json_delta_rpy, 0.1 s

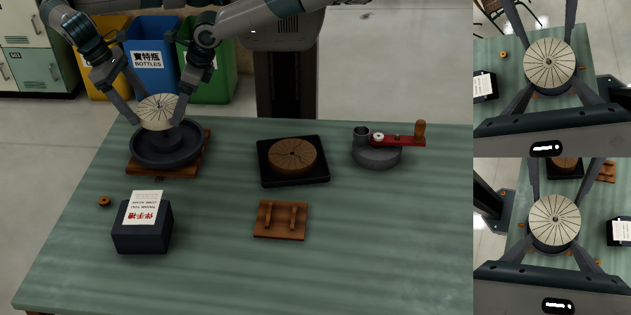R 514 -320 156, 0 43 -90, 100 0 0, 96. L 513 -208 157, 0 -42 -91, -100 -2 1, 96. Base. Camera 1606 221 961, -74 -19 -65, -18 98 -9

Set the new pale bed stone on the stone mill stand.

{"right": {"position": {"x": -0.3, "y": 0.0, "z": -13.2}, "grip": 0.73}, "left": {"position": {"x": 0.2, "y": 0.1, "z": -13.0}, "grip": 0.73}}
